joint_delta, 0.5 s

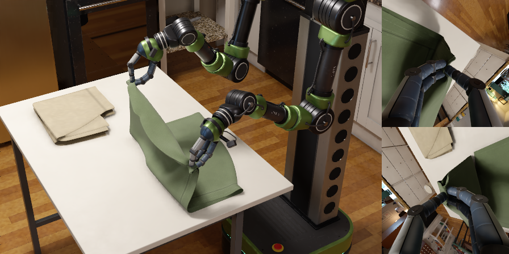R joints -15 12 127 -28 -69 -150, 622 -148 252, 58 0 -81, -77 32 -55, 0, tips 0 -5 146, 12 11 147, -12 10 146. L joints 0 1 122 -19 -50 -152, 618 247 153, 58 1 -81, 76 35 55, 0, tips 0 7 145, 12 -7 146, -12 -7 147. Torso joints 579. Base. Camera 1371 1534 1287, -41 -72 -56, -87 50 0

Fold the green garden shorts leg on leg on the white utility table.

R473356555419632603500t500529481i500476488m500477489 L499411515440638582500t500472482i500521489m500523488 B500500500
